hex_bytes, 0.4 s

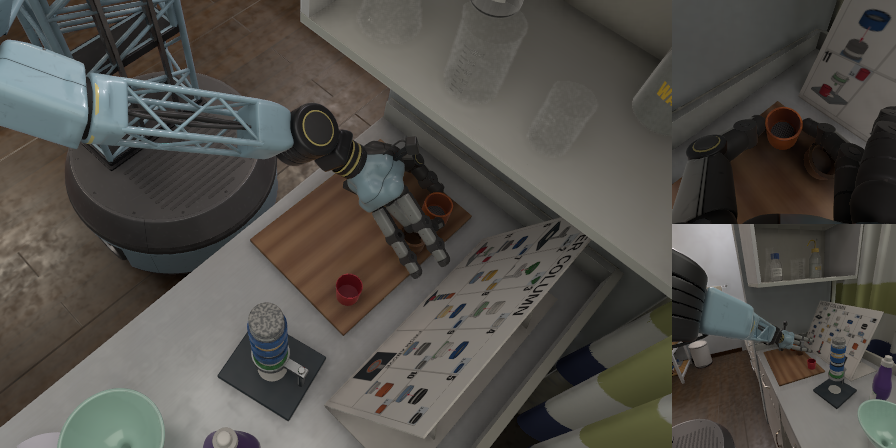R 223 853 518, 83 56 -8, -8 -1 -100, 47, tips 0 -36 176, 30 122 159, 0 34 179, -30 124 157. Camera 909, 5 87 48, 100 -6 0

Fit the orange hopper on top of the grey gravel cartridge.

92682E6DD7E8800810CFE8008D87C080075C8878006C977F80077986A
